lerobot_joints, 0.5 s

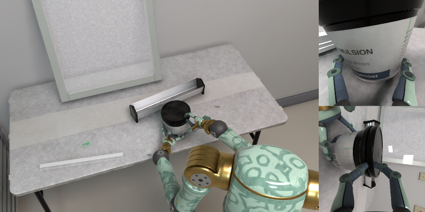R joints 43 -18 -59 65 20 -31 4, 419 295 867, 47 80 -38, 19 33 93, 6, tips 0 -11 97, 0 6 96. L joints 0 9 32 84 96 -36 -7, 423 346 770, 99 -7 -12, -9 -99 -12, 83, tips 0 54 94, 0 -51 96. Torso joints 344. Camera -491 126 1919, 66 20 -73, 27 -96 -3
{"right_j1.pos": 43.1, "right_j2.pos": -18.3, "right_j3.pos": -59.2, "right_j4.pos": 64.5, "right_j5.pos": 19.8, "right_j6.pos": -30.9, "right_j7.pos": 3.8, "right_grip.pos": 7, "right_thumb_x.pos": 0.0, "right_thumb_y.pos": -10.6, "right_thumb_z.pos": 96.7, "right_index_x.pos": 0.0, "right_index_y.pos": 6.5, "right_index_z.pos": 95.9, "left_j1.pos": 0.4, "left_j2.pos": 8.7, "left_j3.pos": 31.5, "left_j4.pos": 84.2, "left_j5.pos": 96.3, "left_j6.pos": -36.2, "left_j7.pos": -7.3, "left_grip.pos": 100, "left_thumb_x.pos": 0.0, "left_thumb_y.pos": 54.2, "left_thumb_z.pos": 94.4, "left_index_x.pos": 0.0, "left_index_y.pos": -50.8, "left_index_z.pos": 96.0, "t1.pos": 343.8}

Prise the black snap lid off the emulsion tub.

{"right_j1.pos": 41.7, "right_j2.pos": -17.2, "right_j3.pos": -59.5, "right_j4.pos": 66.0, "right_j5.pos": 19.2, "right_j6.pos": -30.7, "right_j7.pos": 3.9, "right_grip.pos": 0, "right_thumb_x.pos": 0.0, "right_thumb_y.pos": 11.0, "right_thumb_z.pos": 83.5, "right_index_x.pos": 0.0, "right_index_y.pos": -16.7, "right_index_z.pos": 80.8, "left_j1.pos": 0.4, "left_j2.pos": -2.8, "left_j3.pos": 29.8, "left_j4.pos": 91.8, "left_j5.pos": 78.8, "left_j6.pos": -15.1, "left_j7.pos": 2.8, "left_grip.pos": 100, "left_thumb_x.pos": 0.0, "left_thumb_y.pos": 55.1, "left_thumb_z.pos": 92.8, "left_index_x.pos": 0.0, "left_index_y.pos": -54.9, "left_index_z.pos": 93.5, "t1.pos": 343.8}
